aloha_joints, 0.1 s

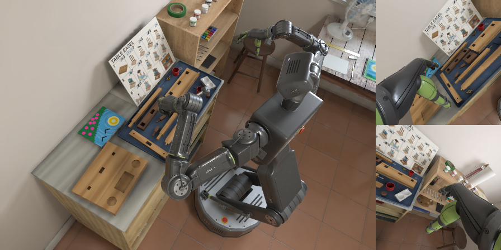R joints 68 73 -34 133 76 -90 45, 403 -272 286, 13 2 -99, 98 13 13, 96, tips 15 -12 123, 21 106 124, 4 106 125, -13 107 122, -28 104 102. L joints 67 80 -29 133 85 -97 48, 359 314 288, 0 0 -100, -100 0 0, 96, tips 15 12 123, 23 -105 124, 6 -106 125, -10 -40 77, -22 -39 81. Torso joints 420. Base. Camera -108 815 1276, 32 -44 -84, -70 -71 10
[1.175, 1.402, -0.509, 2.323, 1.482, -1.689, 0.832, 1.00, 0.015, 0.012, 0.123, 0.023, -0.105, 0.124, 0.006, -0.106, 0.125, -0.010, -0.040, 0.077, -0.022, -0.039, 0.081, 1.191, 1.273, -0.595, 2.315, 1.330, -1.563, 0.789, 1.00, 0.015, -0.012, 0.123, 0.021, 0.106, 0.124, 0.004, 0.106, 0.125, -0.013, 0.107, 0.122, -0.028, 0.104, 0.102, 0.420, 0.000, 0.000, 0.000]

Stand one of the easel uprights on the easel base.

[1.175, 1.402, -0.509, 2.323, 1.482, -1.688, 0.832, 1.00, 0.015, 0.012, 0.123, 0.023, -0.106, 0.124, 0.006, -0.106, 0.125, -0.010, -0.040, 0.066, -0.021, -0.038, 0.063, 1.191, 1.274, -0.595, 2.315, 1.330, -1.563, 0.789, 1.00, 0.015, -0.012, 0.123, 0.021, 0.106, 0.124, 0.004, 0.106, 0.125, -0.013, 0.107, 0.122, -0.028, 0.104, 0.102, 0.420, 0.000, 0.000, 0.000]
